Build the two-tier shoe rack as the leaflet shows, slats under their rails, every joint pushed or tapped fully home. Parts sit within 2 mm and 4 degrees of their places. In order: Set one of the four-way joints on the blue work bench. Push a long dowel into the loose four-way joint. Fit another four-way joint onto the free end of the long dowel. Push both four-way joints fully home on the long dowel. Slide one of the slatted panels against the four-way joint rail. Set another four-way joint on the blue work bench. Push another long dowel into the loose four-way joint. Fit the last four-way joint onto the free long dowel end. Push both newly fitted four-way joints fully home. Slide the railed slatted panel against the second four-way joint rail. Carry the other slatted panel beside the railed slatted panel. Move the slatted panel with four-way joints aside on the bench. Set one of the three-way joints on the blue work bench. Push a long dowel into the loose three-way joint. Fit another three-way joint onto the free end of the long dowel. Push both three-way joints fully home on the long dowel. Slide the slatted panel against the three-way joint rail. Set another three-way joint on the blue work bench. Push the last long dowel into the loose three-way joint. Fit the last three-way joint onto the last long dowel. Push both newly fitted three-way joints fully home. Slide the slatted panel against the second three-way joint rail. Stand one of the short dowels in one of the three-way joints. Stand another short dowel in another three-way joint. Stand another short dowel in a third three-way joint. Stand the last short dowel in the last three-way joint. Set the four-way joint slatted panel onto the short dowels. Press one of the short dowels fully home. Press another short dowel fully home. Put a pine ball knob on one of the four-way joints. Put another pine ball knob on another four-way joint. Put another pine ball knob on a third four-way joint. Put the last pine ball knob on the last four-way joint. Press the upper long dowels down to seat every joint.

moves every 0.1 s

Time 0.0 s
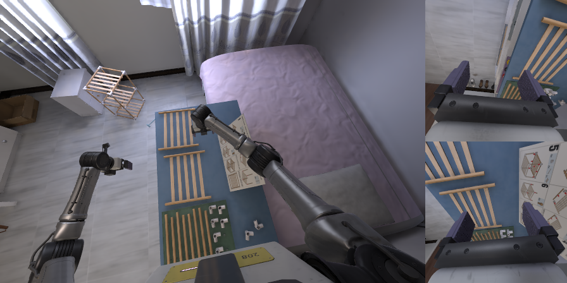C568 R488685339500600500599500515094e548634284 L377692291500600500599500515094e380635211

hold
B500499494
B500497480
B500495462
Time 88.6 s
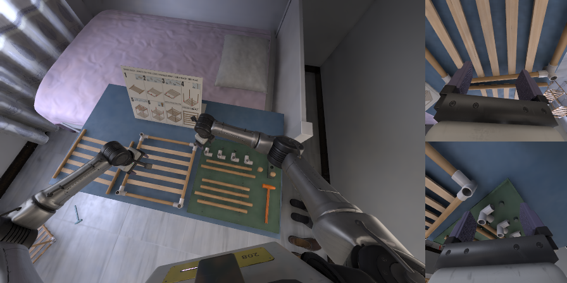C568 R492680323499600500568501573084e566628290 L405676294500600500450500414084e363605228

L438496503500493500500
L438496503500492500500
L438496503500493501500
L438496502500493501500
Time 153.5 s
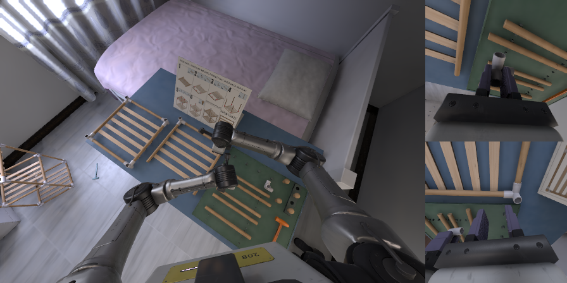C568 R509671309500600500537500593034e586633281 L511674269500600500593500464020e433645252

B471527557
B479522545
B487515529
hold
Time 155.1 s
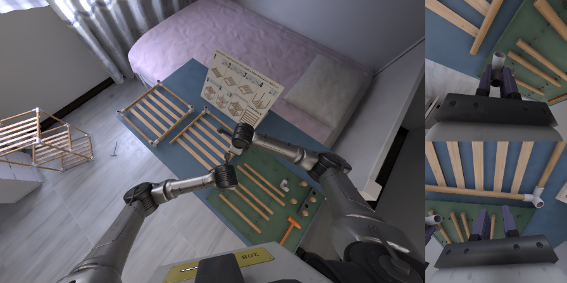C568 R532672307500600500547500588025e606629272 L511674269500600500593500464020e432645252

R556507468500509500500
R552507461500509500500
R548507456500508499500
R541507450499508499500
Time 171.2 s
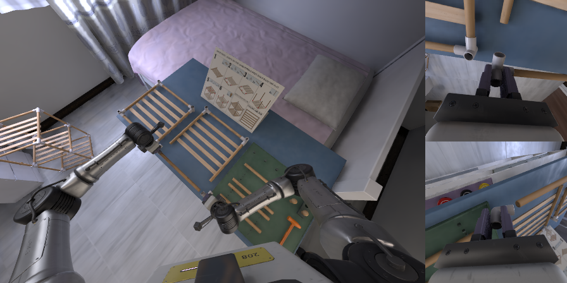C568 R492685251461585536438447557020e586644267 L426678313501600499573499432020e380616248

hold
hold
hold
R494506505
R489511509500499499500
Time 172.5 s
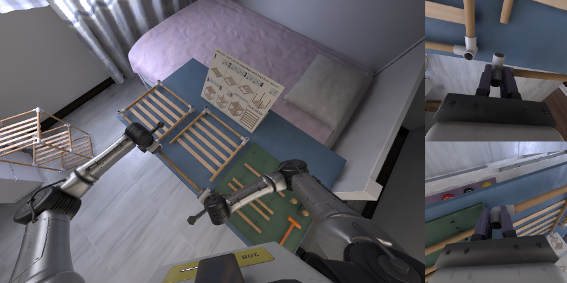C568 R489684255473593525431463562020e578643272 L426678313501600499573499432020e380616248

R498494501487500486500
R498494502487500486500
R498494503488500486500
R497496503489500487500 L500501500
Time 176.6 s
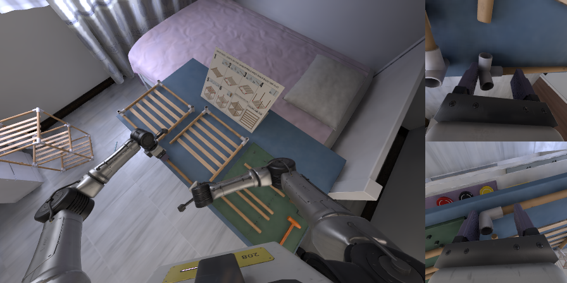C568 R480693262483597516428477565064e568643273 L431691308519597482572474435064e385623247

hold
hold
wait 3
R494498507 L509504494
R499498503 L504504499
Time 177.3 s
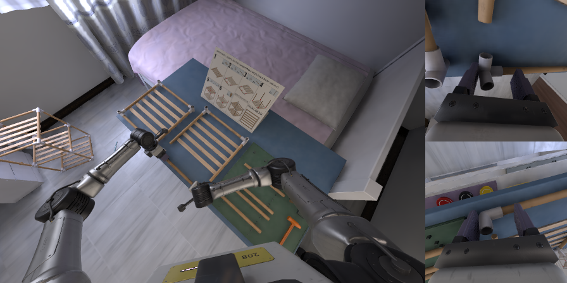C568 R480693262482597516428476565063e568643273 L430692308520596482572473435063e385623247

R503499499 L500504503
R506499496 L496502506
R505500496 L494500505
hold
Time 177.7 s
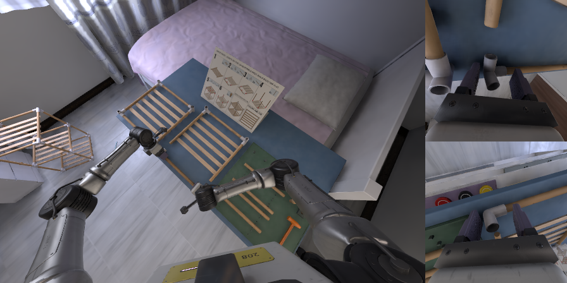C568 R482693261479596520429471564060e571644272 L429693310523595479570469436060e387624249

hold
hold
hold
R501486499 L499487501
R503472500499501500524 L498474501501501500480e489487500
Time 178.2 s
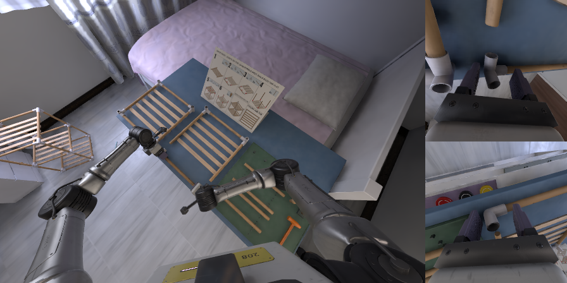C568 R483691260479596519429471564060e571643273 L429691310522595478570469436060e386623249

R504464512498508501500 L503466498503507500500
R504465526495516501500 L510466491505515499500
R505476543492525500500 L522475481509527499500
R504489557490532500500e504493509 L530486473512537499500
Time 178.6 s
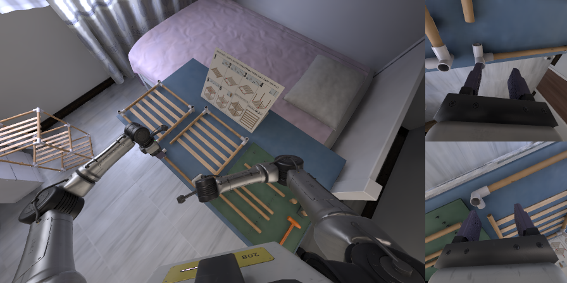C568 R485677271482597517445476580069e573640276 L433678306519597482553475419047e380618247

R504496563490536500500 L534494469512542499500
R504498565490537500500 L535498469512543500500
R503499564491537499500 L535500469511544501500
R503499564492537498500 L534500469510543503500
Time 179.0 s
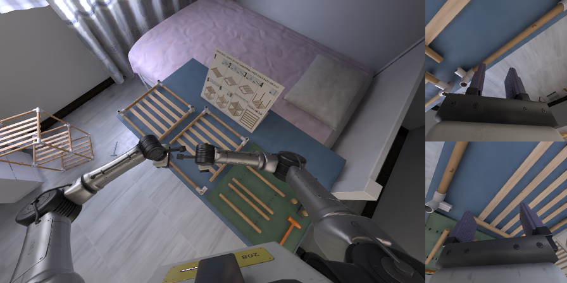C568 R487676298489599510495490599084e572638279 L448676293510599491493492401040e380618246

R503499565493538498500 L533499470508542504500
R503499564494537497500 L532500473507539504500
R503500559495534497500 L526504478505532503500
R502501550496530497500 L518507484503523503500
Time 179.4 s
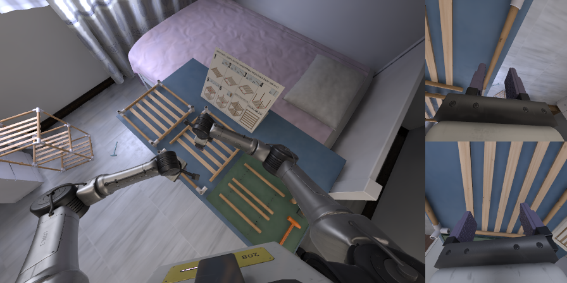C568 R489676325496600503547499588084e562634284 L461676281502600499441500420040e385620250

R502505538497523497500 L509506491501513502500
R501507527499516497500 L503502497
R500506514500508498500
hold
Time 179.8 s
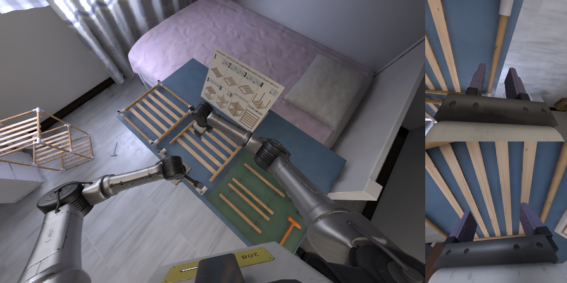C568 R490678337500600500568500573084e555631287 L463678278500600500432500427040e387621251

R500500500
R501500500
R500500501500500500500
R500500500
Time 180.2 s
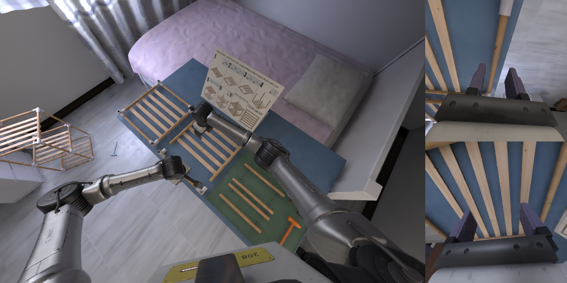C568 R490678337500600500568500573084e555631287 L463678278500600500432500427040e387621251

hold
hold
hold
hold
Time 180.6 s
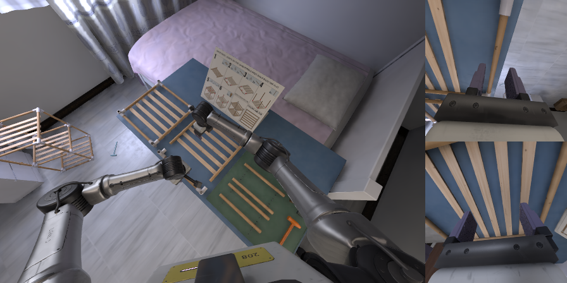C568 R490678337500600500568500573084e555631287 L463678278500600500432500427040e386621251

R507511494 L493510506500500500488
R514522488500501500500 L486519513
R517527485 L483524514
R516527486 L484524514
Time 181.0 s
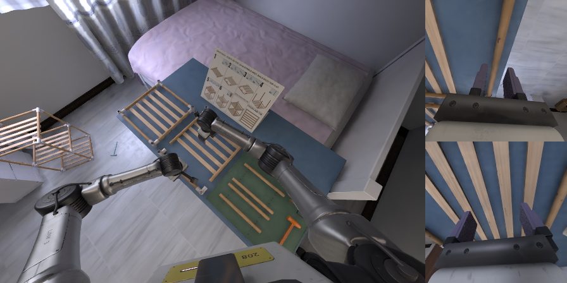C568 R495687332500600500569500572084e559635284 L457686283500600499432499427028e385621250

R510526491 L490524510
R504525497 L496524504
R500520500 L500520500501500499500
R500515500 L500514499
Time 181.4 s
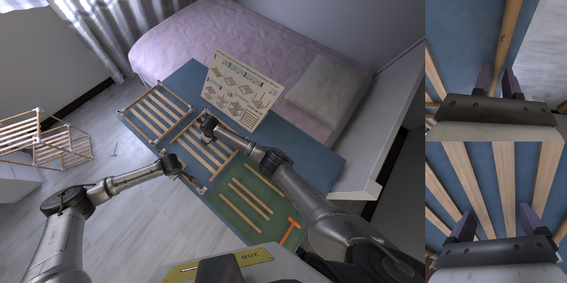C568 R497696331500600500569500572084e560638280 L456695285501600500432500427028e387624248

R500508500 L500507500
R500502500500500500460 L500502501500499500472
R500502500500500500460 L500501501e500498503
R500503500500500500460
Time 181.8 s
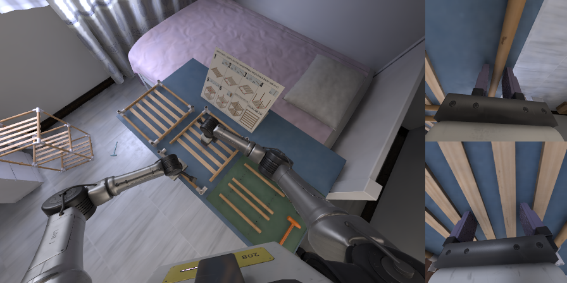C568 R497697331500600500569500572084e560638280 L456696285501600500433501426028e387624248

L500501500
hold
R499503499500500500460 L499500499
R499503499500500500490
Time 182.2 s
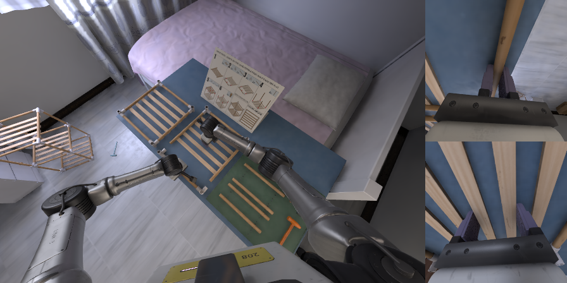C568 R497697331500600500569500572070e560638280 L456696285501600500433501426015e387624249

R499503499500500500490
R499503499500500500490
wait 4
L499500499
hold
hold
hold
R499501499
R499498498501500499500
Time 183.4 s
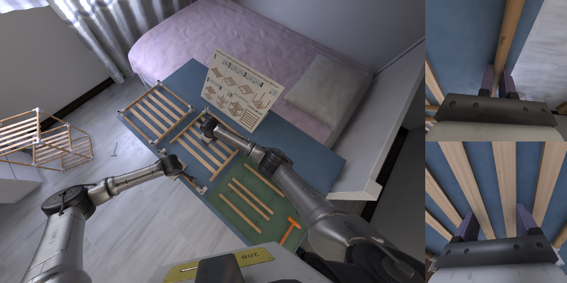C568 R497697331500600500569500572070e560638280 L456696285501600500433501426015e387624249

R496491495504500496500
R493483491508500493500e501497503
R491479490510499492500
R491478490510499491500
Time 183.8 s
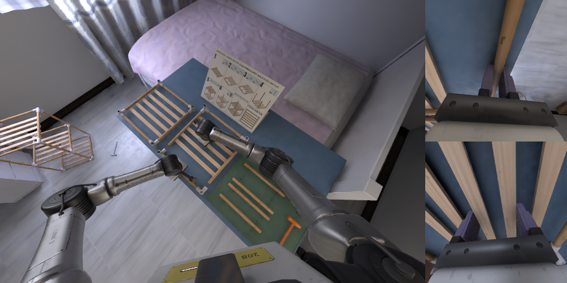C568 R495691328509599510568487572070e560638281 L456696285501600500433500426015e387624249

R490479489510499491500
R489481489509499492500
R493488493506499495500
hold
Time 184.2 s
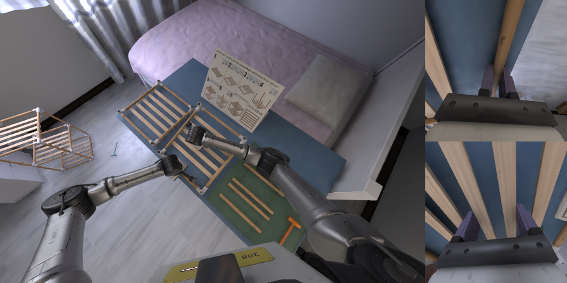C568 R491684324520596522565470570070e557637281 L455696285500600500433500426015e387624249

hold
hold
hold
hold
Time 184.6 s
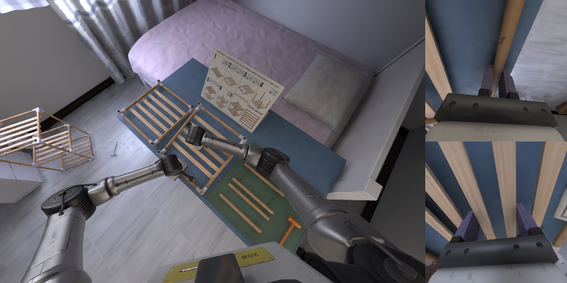C568 R491684324520595522565470570070e557637281 L456696285501600500433500426015e387624249

R498501498
R497503496
R496502496
R497500497
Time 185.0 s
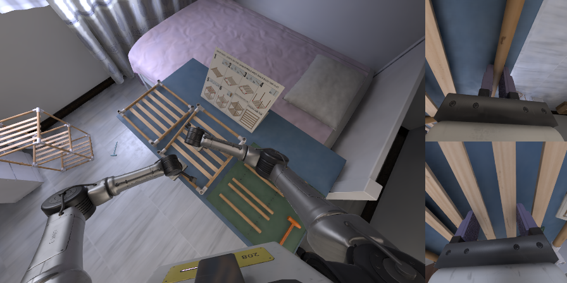C568 R490685323520596522565471570070e556637281 L455696285500600500433500426015e387624249

R499499497
R500499497500500500500 L500500500500501500500
hold
R498499500
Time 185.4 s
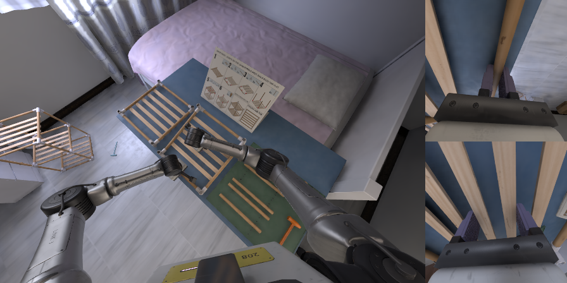C568 R490685322520595522565470570070e556638281 L455696285500600500432500426015e387624249

R497498502
R496498502
R499497499
R502497497
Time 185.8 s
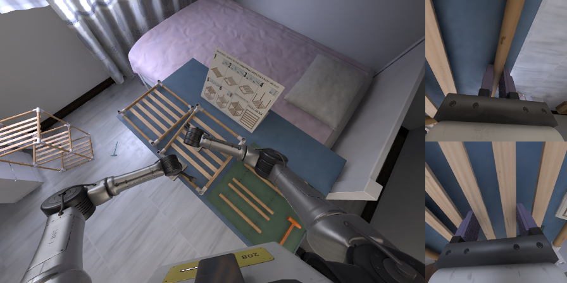C568 R489684322520595522565470570070e555637281 L455696285500600500432500426015e387624249

R502501499498500502500
R499505502495499504500
R498513502492499507500
R499520500490500510500
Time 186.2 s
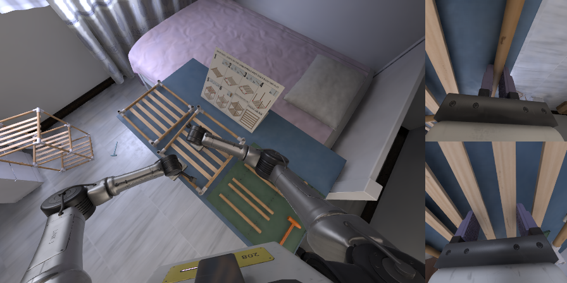C568 R489688322513598514566481573070e556638280 L455696285500600500432500426015e387624249

R500524498489500511500
R499522497490500510500
R496514495493500506500
R493505493
